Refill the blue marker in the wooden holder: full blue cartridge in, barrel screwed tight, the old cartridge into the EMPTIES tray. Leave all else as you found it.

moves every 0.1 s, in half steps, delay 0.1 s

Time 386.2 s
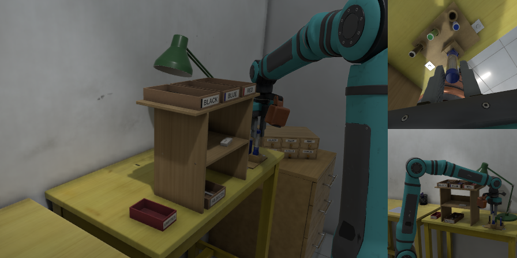C517 R558585520500600500585500553025

R501498497502350499500
R501498497502348499500
R499498498502348499500
R499498498502348499494
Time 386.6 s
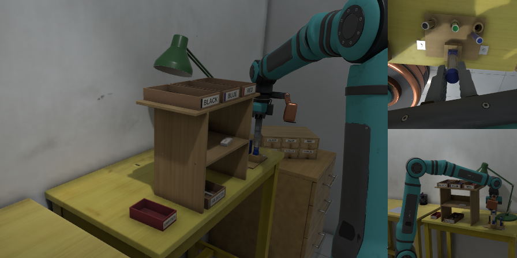C517 R558585520500600500510500600018

R500498500502350499500
R500498500501350502500
R500498500501350502500
R500498500503348501500
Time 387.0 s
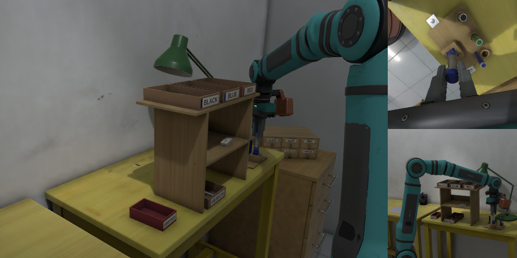C517 R558585520500600499441501581018

R499498498503348501500
R499498498503348503500
R499498498503348503500
R500498500501348504500
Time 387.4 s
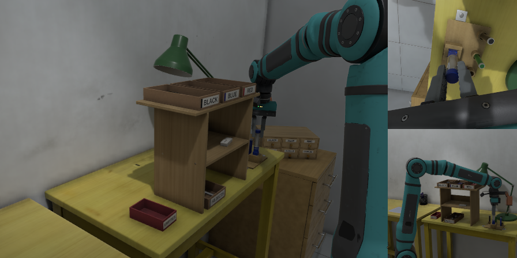C517 R559585520501600499400501500018

R500498500501348502500
R500498500501350502500
R499498498501350502500
R499498498501350502500
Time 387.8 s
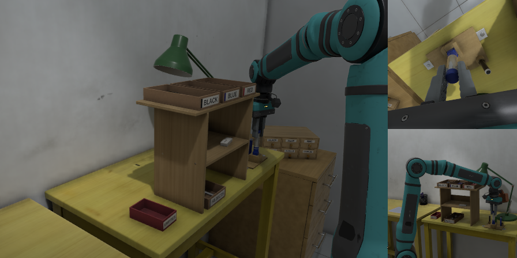C517 R559584520501600499433500425018

R499498498501348502500
R499498498501356502500
R499498498501394502500
hold
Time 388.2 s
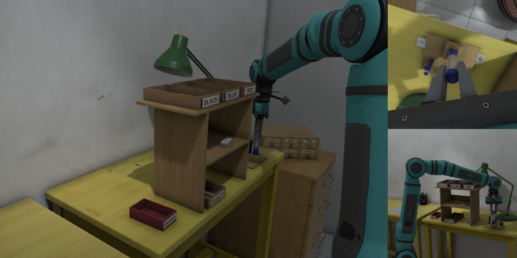C517 R559584520501600500509500400018

hold
hold
hold
hold
